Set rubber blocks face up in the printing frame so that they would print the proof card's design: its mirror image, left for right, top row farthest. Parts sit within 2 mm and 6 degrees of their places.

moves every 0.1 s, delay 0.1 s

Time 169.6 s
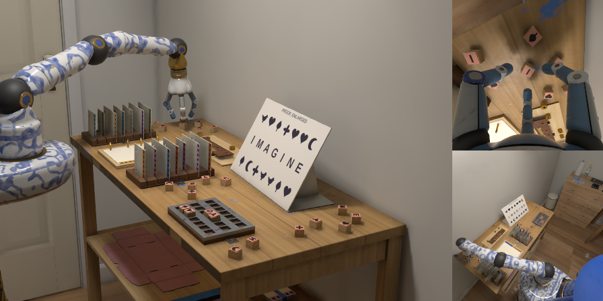C517 R466655840506600506592497461056t500464646i531518646m469518647e396585788

hold
hold
R501503500t500502500i498499500m503498500
R502507500t500508500i493496500m508496500
R502511500t500512500i490494500m511494500
R501512500t500512500i490494500m511494500
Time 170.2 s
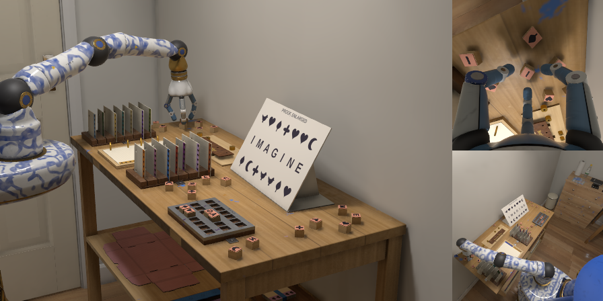C517 R466657841506600506592497461047t500469646i527516646m473515647e397586788

R500510500t500512500i490494500m510494500
R500507501t500505500i496498500m505497499
Rt500504500i496498500m504498499
R500501500t500501499i497499499m504498498
Rt500505498i493496497m508496497
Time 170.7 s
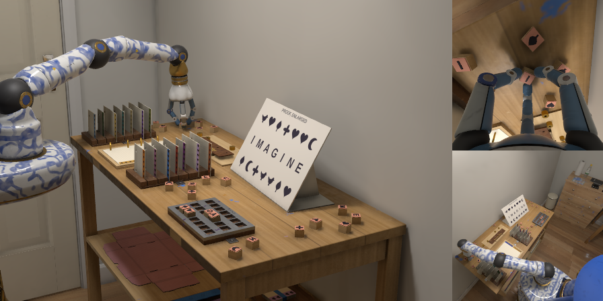C517 R466661841506600506592497461024t500481647i519510647m483510647e397588788

Rt500507496i489494494m512494494
Rt500507497
Ri489496495
R500499500
R500495499
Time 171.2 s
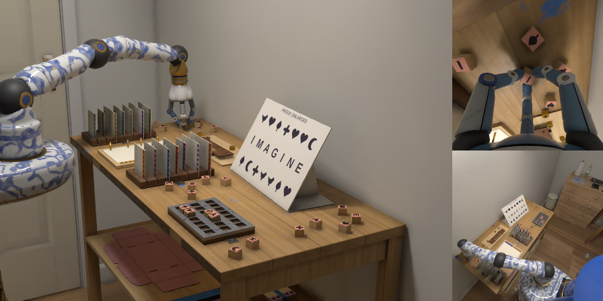C517 R466661841506600506592497461020t500484645i518508646m484508646e397588788

R500489497
R501475489500501500500i489497496e492482499
R502461479500502500500
R504452462500504500500
R506449448500505500500
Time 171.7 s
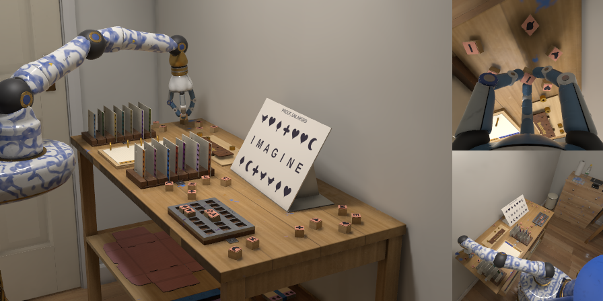C517 R467649835506600507591497459020t500484645i518508646m484508646e394580788

R507449439499506500500
R507450436499507501500t500504498i488498495m512496494
R508459434499507501500
R508470433499507501500e494472477
R508483434498507500500m512496495
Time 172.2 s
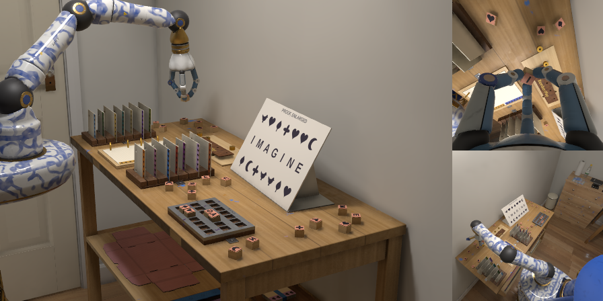C517 R470625803507600506586497450020t500484645i517509646m484508646e388556776

R508493435498507500500
R508499434499507501500
R508500434499507501500t500503499m513496494
R508500436499507500500
R508499436499507500500
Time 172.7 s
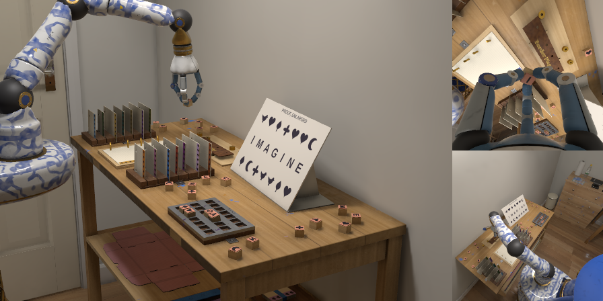C517 R473622769507600504579497439020t500484645i517509646m484508646e388546765

R507499435499507500500e510496482
R507500435499506500500e512498483
R508500436499506500500e514500481
R508500436500507500500e517501479
R508500435500507500500
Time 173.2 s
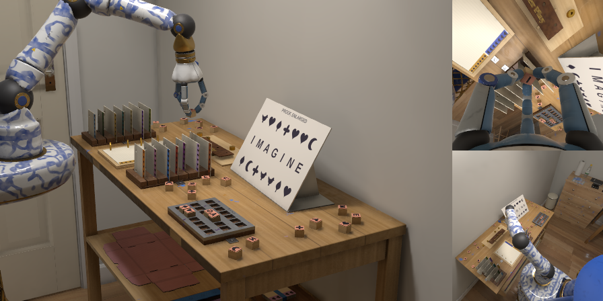C517 R477622735508600503572496430020t500484645i517509646m484508646e393544754

R508500436499507500500
R508500436499507500500t500503499
R508499436499507499500m514497494
R508499436500506499500
R508500436500506499500e523514471
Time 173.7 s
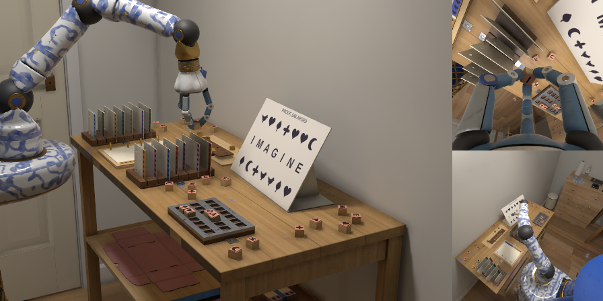C517 R480622701508600502562496422020t500484645i517509646m484508646e403547741

R508501435499507499500m513497494
R508502436499507499500t500502499i488498495
R508509436499507499500
R508519436500507499500
R508531435500507499500
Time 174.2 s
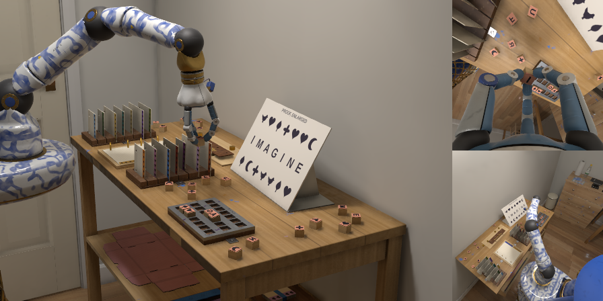C517 R484625667509600501552496415020t500484645i517509646m484509646e415556722

R508539436499506499500
R508544441499506499500
R507545449499505499500
R505542464500504499500
R503535480m514497494
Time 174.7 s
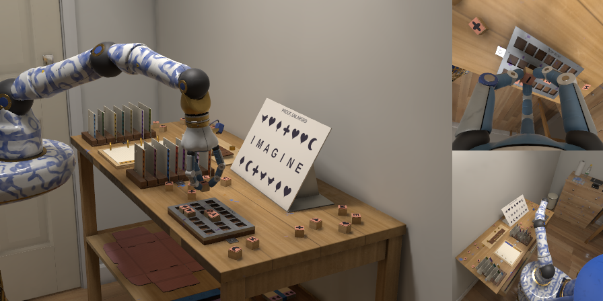C517 R487646637508600500543496410020t500484645i517509646m484509646e423576697

R502523492
R501511498
R501503501499500499500
R500501501
hold
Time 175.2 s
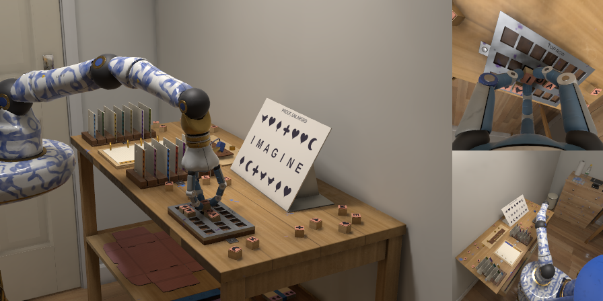C517 R487654634509600499542496410020t500484645i517509646m484509646e424583691

Rt500501500
R500500500499500500500
R501501501496500501500
R500503501493499503500t500502499e506502515
R500504501494499502500i488499495
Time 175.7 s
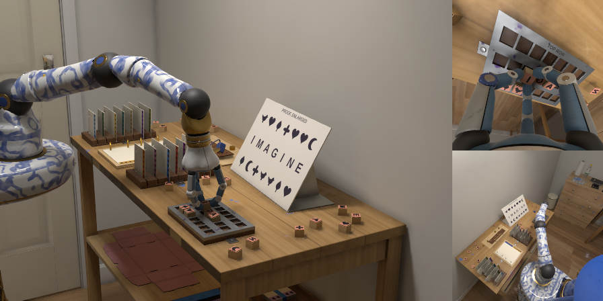C517 R487655634508600496542493410020t500483646i517509646m484508646e424583693

R500504501497499501500
R500503500
R500503500
R500502500
Rt500501500
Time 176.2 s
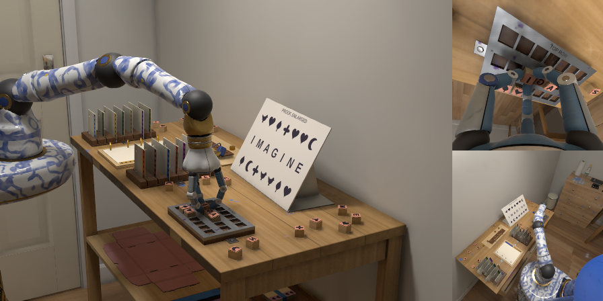C517 R487657634507599492544490411020t500484645i517509646m484509646e426584697

hold
hold
Rt500497499i502501499m498501499
hold
Rt500497499i502502499m498502499
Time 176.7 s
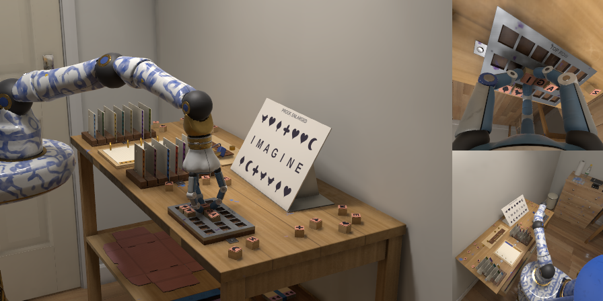C517 R487657634507599492544490411023t500482645i518510645m483509646e426584697

Rt500495500i502502499m497502500
Rt500495501i503503501m497502501
R500500500i503502501m499501501
Rt500497501i501500501
Rt500498501i500500501
Rt500498501
hold
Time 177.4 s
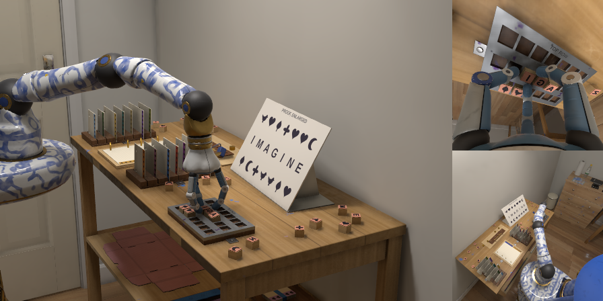C517 R487657634507599492544490411033t500474646i522513646m480511646e426584697

hold
R500492501t500495500i505503500m492505500
R500483503t500490500i510506500m488507500
R499471513i509505500
R498462526501500500500
R497453544
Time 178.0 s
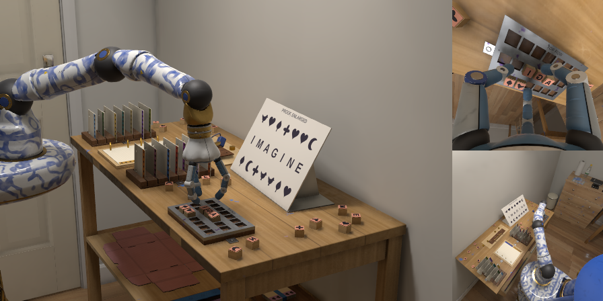C517 R487648637507599492544490411054t500465646i530517646m470517646e425580699

R497449557502499501500
R496450566e486464548
R496456567502499501500e483469547
R496470569502499501500e482474545
R496485568502499501500e482480542
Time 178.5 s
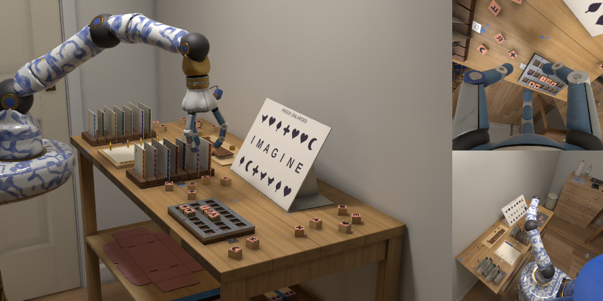C517 R486624668508600494545491411056t500464646i531518646m468518646e419561721

R497495569502498501500e482485541
R497498569e482488538
R496499568502499501500e482491535
R496500568502499501500
R496500568
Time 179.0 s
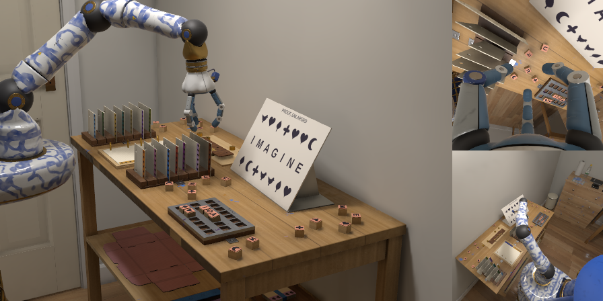C517 R485622703507600497547494412056t500464646i531518646m468518646e409552742

R497500567502499500500
R497500567502498500500
R497500568502498500500
R497499568e488505525
R497499567502499500500e490507525
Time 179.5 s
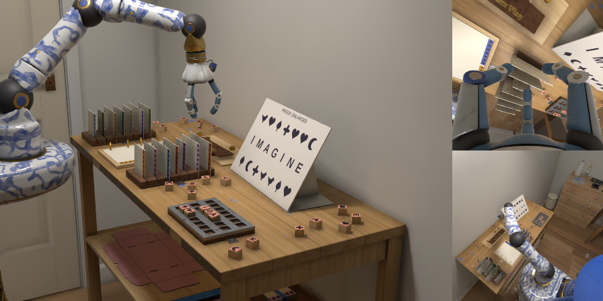C517 R484622739508600500549496413056t500464646i531518646m468518646e400550756

R497500567e492509523
R496501567502498500500e493510520
R496501567502498500500e495512519
R497501567502499500500e498515518
R497507567502499500500e501519519
